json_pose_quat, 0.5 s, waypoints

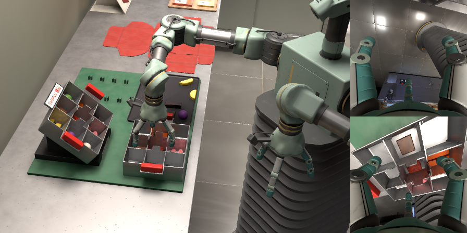R 498 -281 109, 0 0 -100, -100 -1 0, 126, tips 0 -71 147, 61 36 147, -62 36 147. L 419 234 310, 0 0 -100, 0 -100 0, 142, tips 0 82 147, 71 -41 147, -71 -41 147. Base. Camera 1261 944 1259, -46 -66 -59, -84 54 4
{"right": {"position": [0.498, -0.281, 0.109], "rotation": [0.002, 0.711, -0.703, -0.001], "gripper": 0.126, "thumb": [0.000, -0.071, 0.147], "index": [0.061, 0.036, 0.147], "middle": [-0.062, 0.036, 0.147]}, "left": {"position": [0.419, 0.234, 0.310], "rotation": [0.000, -1.000, -0.001, 0.001], "gripper": 0.142, "thumb": [0.000, 0.082, 0.147], "index": [0.071, -0.041, 0.147], "middle": [-0.071, -0.041, 0.147]}, "base": [0.000, 0.000, 0.000]}

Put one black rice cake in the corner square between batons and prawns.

{"right": {"position": [0.472, -0.258, 0.124], "rotation": [0.001, 0.625, -0.781, 0.001], "gripper": 0.136, "thumb": [0.000, -0.076, 0.147], "index": [0.065, 0.038, 0.146], "middle": [-0.066, 0.038, 0.146]}, "left": {"position": [0.418, 0.234, 0.310]}}
